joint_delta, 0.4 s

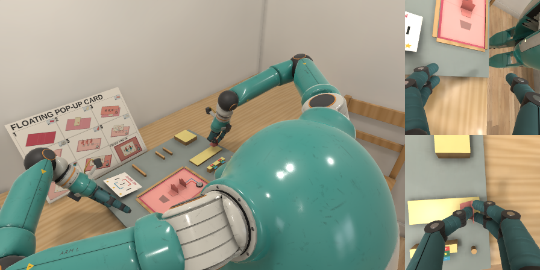R joints 85 75 -80 128 -118 77 -13, 446 -249 915, 37 -12 -92, -1 -99 12, 0, tips 0 -7 145, 12 7 146, -12 7 146. L joints 56 66 -38 94 -65 96 -134, 400 230 947, -36 -50 -79, -91 0 42, 110, tips 0 65 146, 12 -63 147, -12 -63 147. Torso joints 472. Base. Camera -159 411 1528, 60 -58 -55, -71 -70 -3

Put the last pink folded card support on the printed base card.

R552372519505528596605500t500506497i500496498m500495498 L500500500501500500500499t500500500i500500500m500501500 B500500500
